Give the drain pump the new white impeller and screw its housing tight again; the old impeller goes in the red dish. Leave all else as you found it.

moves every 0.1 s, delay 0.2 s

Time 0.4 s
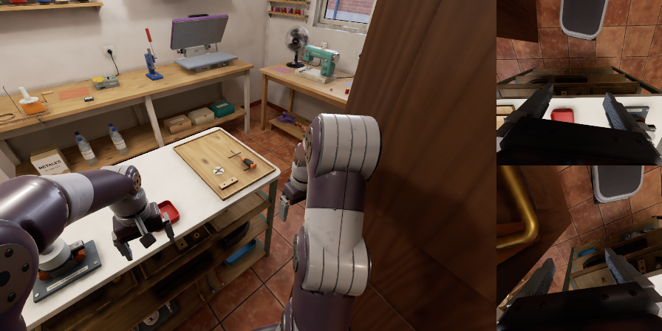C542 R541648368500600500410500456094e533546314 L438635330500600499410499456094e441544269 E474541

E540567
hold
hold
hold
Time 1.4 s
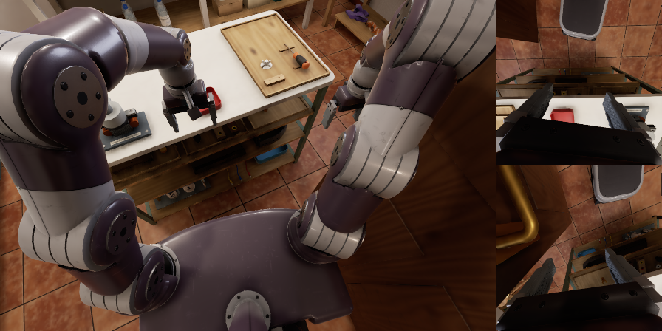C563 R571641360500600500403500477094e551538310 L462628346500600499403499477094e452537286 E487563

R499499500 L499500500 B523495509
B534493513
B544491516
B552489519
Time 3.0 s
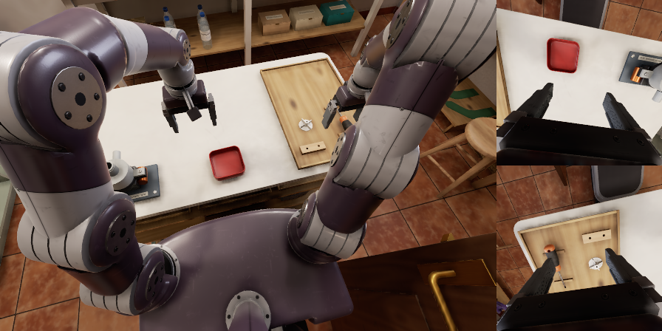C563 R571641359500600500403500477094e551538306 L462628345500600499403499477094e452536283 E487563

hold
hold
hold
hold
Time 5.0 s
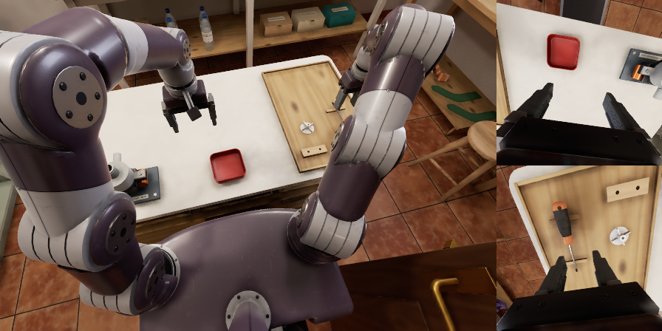C563 R583651386500600500403500478049e560557330 L462628345500600499403500477094e452537286 E487563

hold
R499497498
hold
R499498498
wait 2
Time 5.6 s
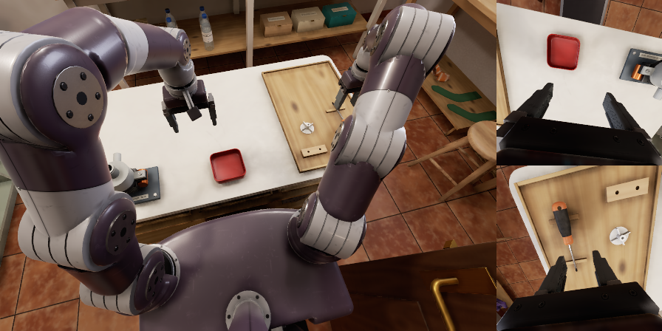C563 R583650385500600500403500478049e560556330 L462628345500600499403499477094e452537286 E487563

B500499500
B500492500
B500482500
B500478500
B500484500
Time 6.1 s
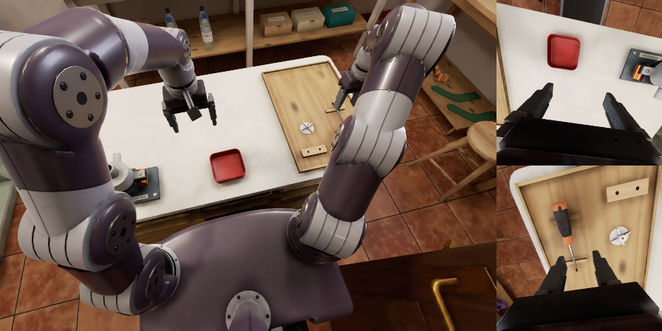C563 R583650385500600500403500478049e561556330 L462628346500600499403500477094e453537286 E487563

hold
hold
hold
hold
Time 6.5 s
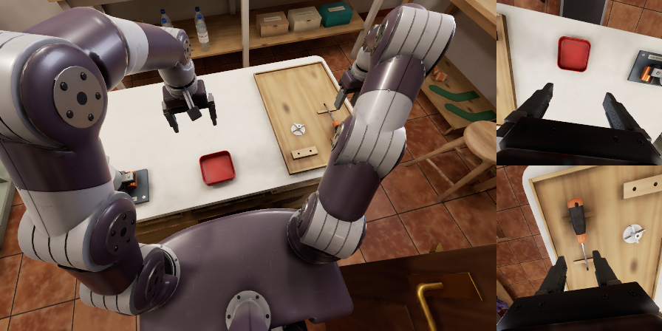C563 R582651385499600500403499478049e558556329 L461628345499600499403499477094e449537285 E487563

hold
hold
hold
hold
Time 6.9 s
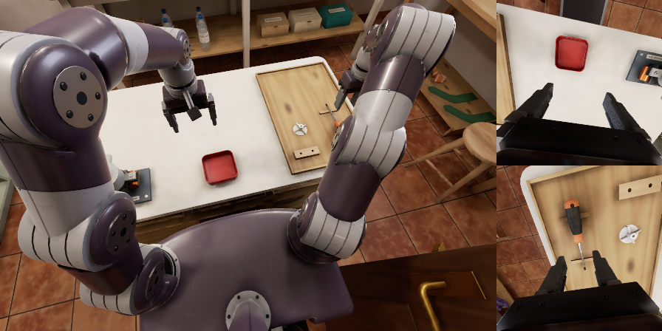C563 R583650385500600500403500478049e560556330 L462628346500600499403500477094e452537286 E487563

hold
R499499499
R498500503
R496501506
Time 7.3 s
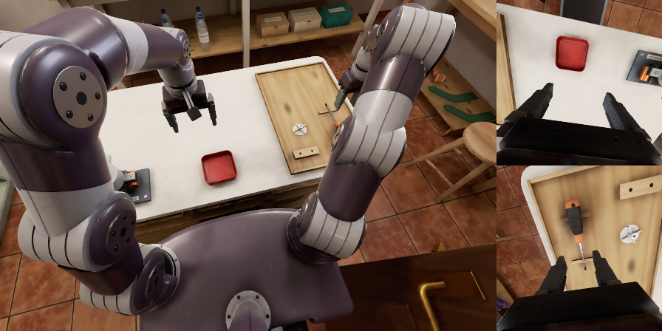C563 R583650385500600500403500478049e560556330 L462628345500600499403500477094e452537286 E487563

R495502507
R495501507
R496500504500499500500
hold
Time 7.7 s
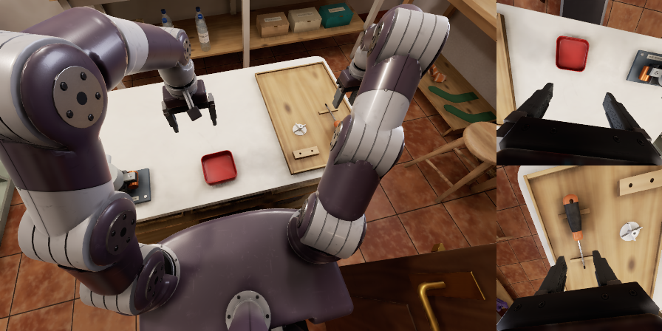C563 R582651388500600500403500478049e560558332 L462628345500600499403499477094e452537286 E487563

hold
hold
R500509499500500500486
R500520500
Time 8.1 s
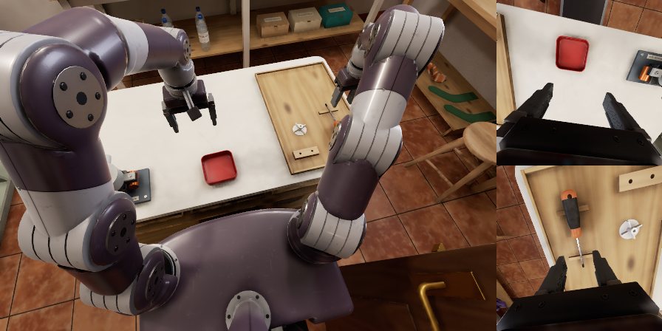C563 R581652389500600500403500477049e559559333 L462628345500600499403499477094e452537286 E487563

R500532500
R500539499
R499537499
R499529499
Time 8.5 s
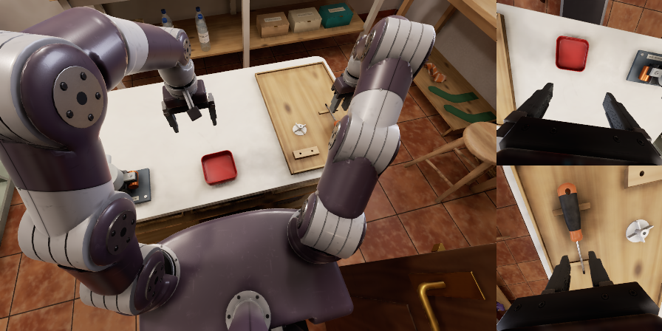C563 R581662389500600499403500477035e560563335 L462628345500600499403499477094e452537286 E487563

R499518499
R499510498
R500504499
hold
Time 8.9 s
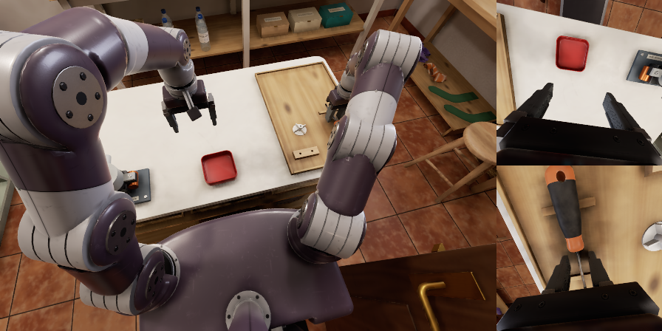C563 R581674389500600499403500477035e562571339 L462628345500600499403499477094e452537286 E487563

hold
R499499499501500500464
hold
R499498499500500500500
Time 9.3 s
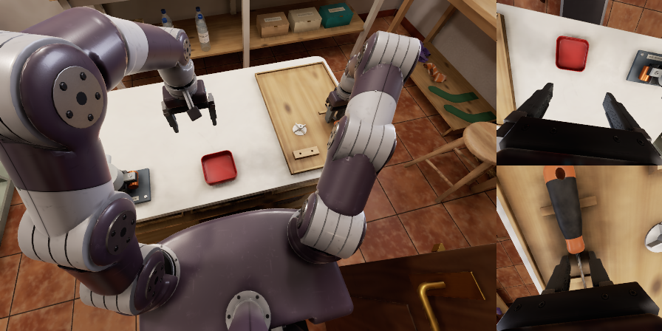C563 R581675389500600500403500477033e562572340 L462628345500600499403499477094e452537286 E487563

hold
hold
hold
R499497498 L499498499
R500494498e500496501 L499495499e500496501
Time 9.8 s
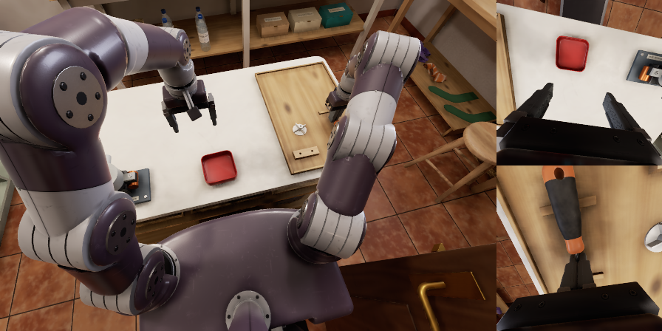C563 R581675389500600500403500477005e562571340 L462628345500600499403499477094e452537286 E487563

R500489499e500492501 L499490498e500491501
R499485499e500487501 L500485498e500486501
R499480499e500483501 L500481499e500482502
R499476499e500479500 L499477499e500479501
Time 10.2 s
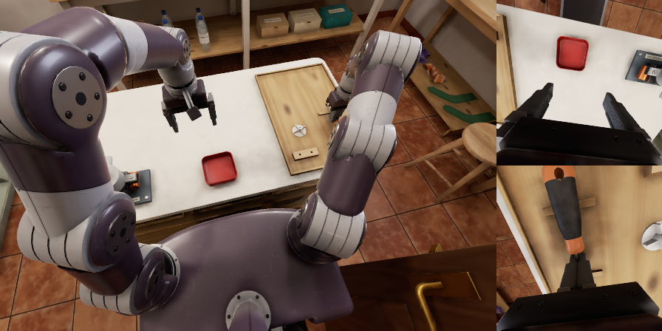C563 R581675389500600500403500477005e562571339 L462627345500600499403499477094e451537285 E487563

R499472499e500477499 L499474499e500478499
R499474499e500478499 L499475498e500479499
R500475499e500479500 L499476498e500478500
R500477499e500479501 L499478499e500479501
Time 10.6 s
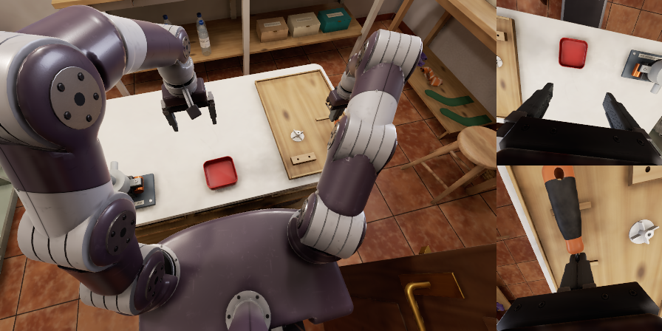C563 R581673389500600500403500477005e562570339 L462626345500600499403499477094e451536285 E487563

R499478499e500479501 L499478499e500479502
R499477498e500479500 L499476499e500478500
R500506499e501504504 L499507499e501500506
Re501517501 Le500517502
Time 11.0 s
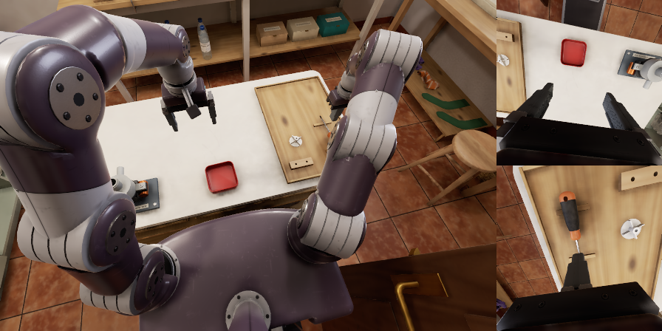C563 R581673389500600500403500477000e562572339 L462626345500600499403499477094e451538285 E487563

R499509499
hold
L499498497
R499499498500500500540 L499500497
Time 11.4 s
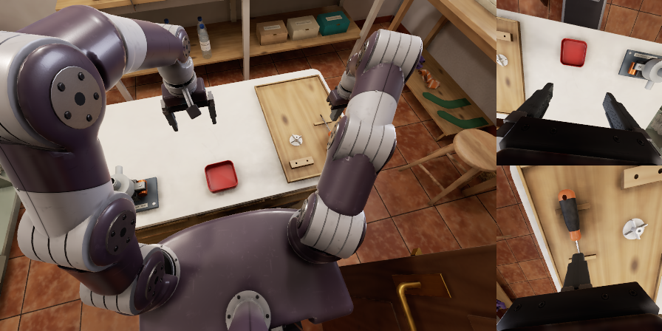C563 R581673389500600500403500477000e562571339 L462626345500600499403499477094e451537285 E487563

R500499499500500500540
R500499499500500500540
R499499499500500500516
hold
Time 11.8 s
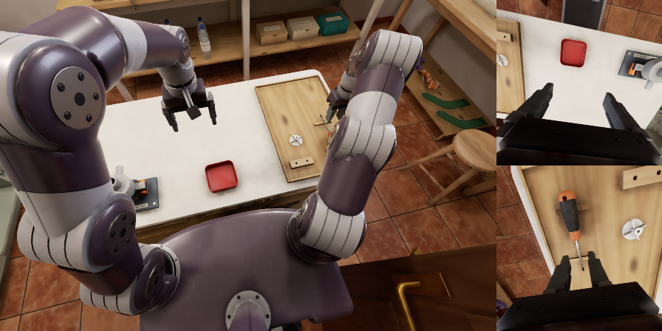C563 R581674389500600500403500477043e562571339 L462627345500600499403499477094e451536285 E487563

hold
hold
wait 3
R500507500500500500486
R500517501
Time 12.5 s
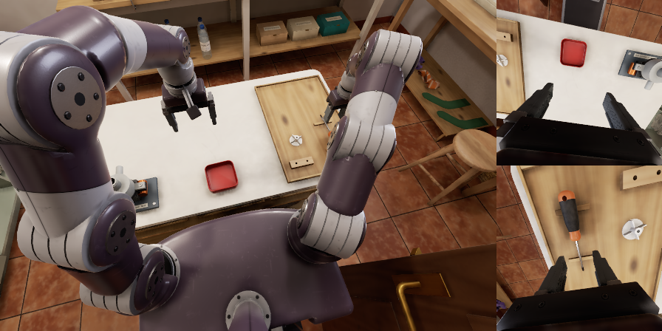C563 R581674389500600500403500477049e562571339 L462627345500600499403499477094e451536285 E487563

R501527502
R501533502
R500530501501499499500
R499524500
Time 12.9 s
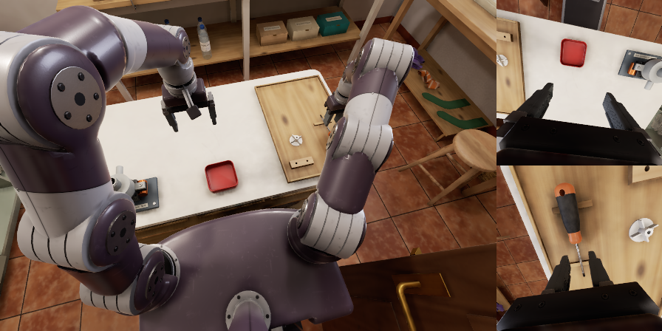C563 R582683390500600499403499477035e563576342 L462627345500600499403499477094e451536285 E487563

R499516499
R500509499
R500503499
hold
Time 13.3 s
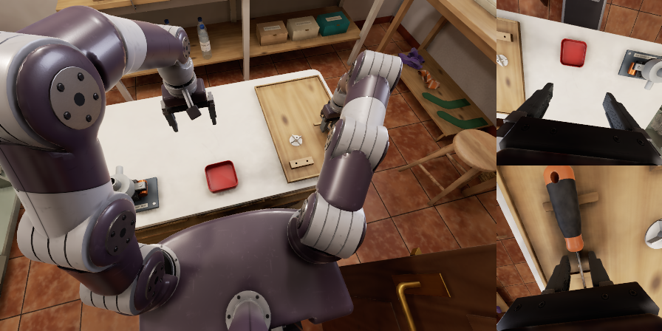C563 R582693391500600500403500476035e564585345 L462627345500600499403500477094e451536285 E487563

hold
R499499498500500500464
hold
hold
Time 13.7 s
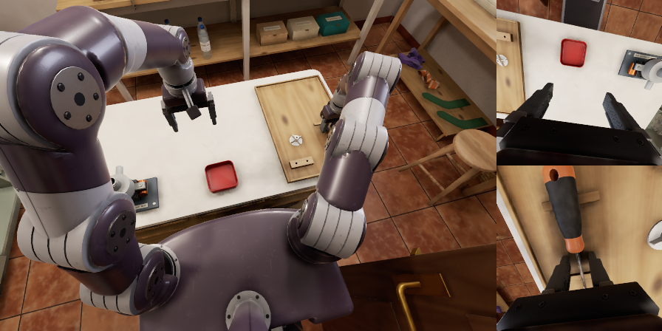C563 R582693391500600500403500476035e564585345 L462627345500600499403499477094e451536285 E487563

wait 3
R500497499 L499498499
R500493499e500496500 L499494499e500496500
R499487499e500490500 L499487498e500490500
R499480499e500483500 L500481498e500483501
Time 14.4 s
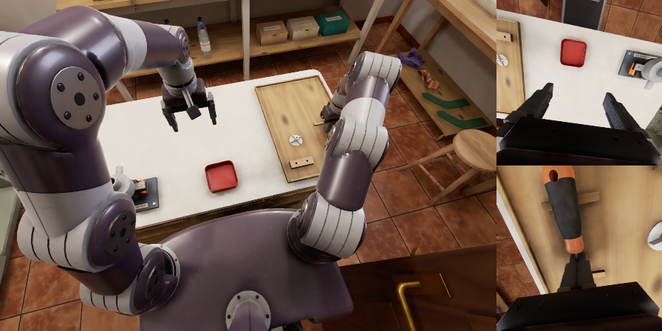C563 R582693390500600500403500476005e564585345 L462627345500600499403499477094e451536285 E487563

R499475499e500479500 L499477498e500479501
R499471499e500475500 L499473499e500476499
R499472499e500475500 L499472499e500476499
R499473499e500477500 L499474499e500477499
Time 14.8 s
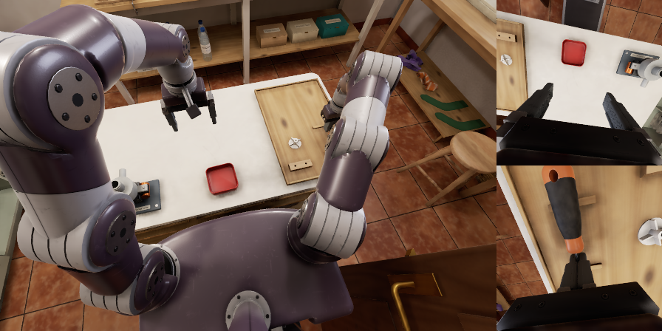C563 R582692391500600500403500476005e564585345 L462626345500600499403500477094e451536285 E487563

R499476498e500479500 L499477499e500479501
R500476499e500478500 L499476499e500478500
R500476499e501479500 L500476498e500479500
R500475499e500478500 L500475499e500478500
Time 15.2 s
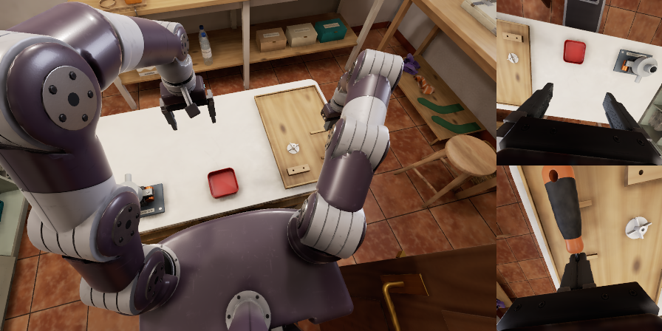C563 R582691391500600500403500476005e564584344 L462625345500600500403500477094e451535284 E487563

R499477498e500479501 L499477499e500479501
R499476499e500479501 L499477499e500479501
R499475499e500478501 L499476499e500478501
R499476499e500479501 L499477499e500479501
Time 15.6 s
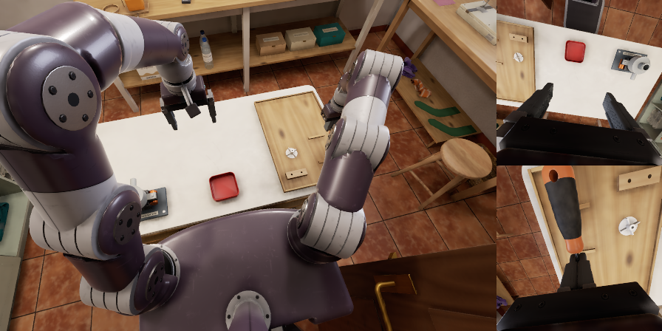C563 R582692390500600500403500476005e564584344 L462625345500600500403500477094e451535284 E487563

R499477499e500479501 L499477498e500479501
R499479498e501481501 L499479498e500480502
R499483498e501484501 L499483499e501483504
R500489499e501490501 L499490499e500490503
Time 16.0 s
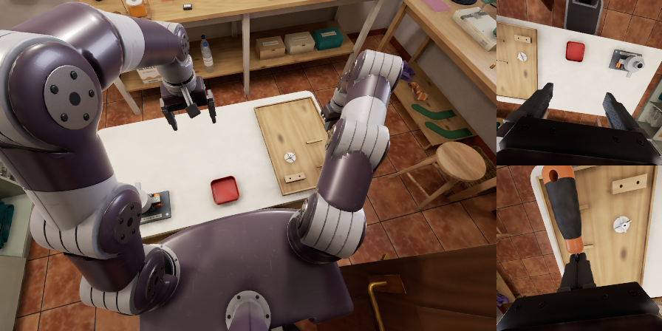C563 R582692391500600500403500476005e564584344 L462625345500600500403500477094e451535284 E487563

R499495499
hold
L499498498
hold
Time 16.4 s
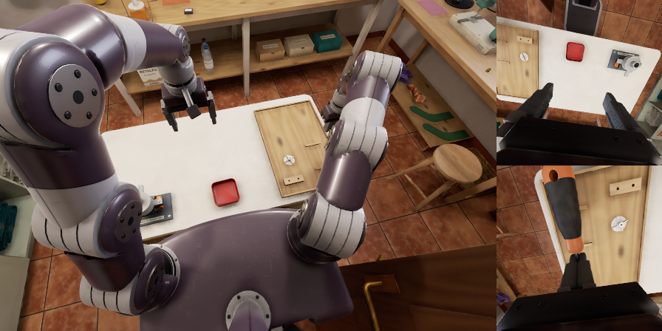C563 R582693391500600500403500476005e564585345 L462626345500600499403499477094e451536285 E487563

hold
R490498494499505502500 L499504498501500497471
R479497489499510505500 L498510497502500492500
R464496482497517507500 L497518496503500487500
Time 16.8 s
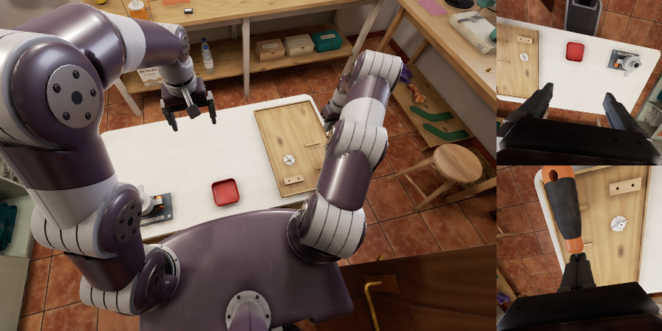C563 R582693391500600500403500476005e564585345 L462626345500600499403499477094e451536285 E487563

R451495477496522510500 L496525495504500482500
R444495474494525511500 L496528495505500480500
R443496474493526511500 L495528495506500479500
R444496474491526511500 L496529495506500479500
